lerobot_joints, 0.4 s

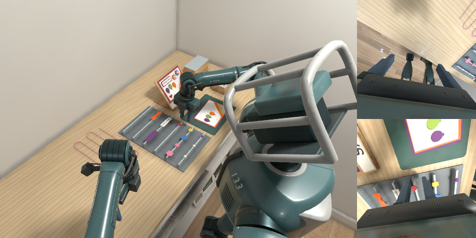R joints 27 82 -36 110 -99 85 -48, 369 -426 51, -1 1 -100, -95 30 1, 29. L joints 101 35 -83 109 -77 100 -104, 402 110 229, 0 0 -100, 0 -100 0, 110. Torso joints 421. Base. Camera 173 421 920, 18 -68 -71, -96 -29 2
{"right_j1.pos": 27.5, "right_j2.pos": 81.9, "right_j3.pos": -35.7, "right_j4.pos": 109.8, "right_j5.pos": -98.6, "right_j6.pos": 85.0, "right_j7.pos": -48.0, "right_grip.pos": 27, "left_j1.pos": 100.8, "left_j2.pos": 35.1, "left_j3.pos": -82.7, "left_j4.pos": 109.0, "left_j5.pos": -77.1, "left_j6.pos": 99.7, "left_j7.pos": -104.4, "left_grip.pos": 100, "t1.pos": 421.2, "forward.pos": 0.0, "left.pos": 0.0, "turn_left.pos": 0.0}

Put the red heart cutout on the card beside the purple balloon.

{"right_j1.pos": 31.7, "right_j2.pos": 74.0, "right_j3.pos": -36.0, "right_j4.pos": 108.7, "right_j5.pos": -103.1, "right_j6.pos": 91.2, "right_j7.pos": -44.2, "right_grip.pos": 27, "left_j1.pos": 100.8, "left_j2.pos": 35.1, "left_j3.pos": -82.7, "left_j4.pos": 109.0, "left_j5.pos": -77.1, "left_j6.pos": 99.7, "left_j7.pos": -104.4, "left_grip.pos": 100, "t1.pos": 421.2, "forward.pos": -0.1, "left.pos": 0.0, "turn_left.pos": 0.0}
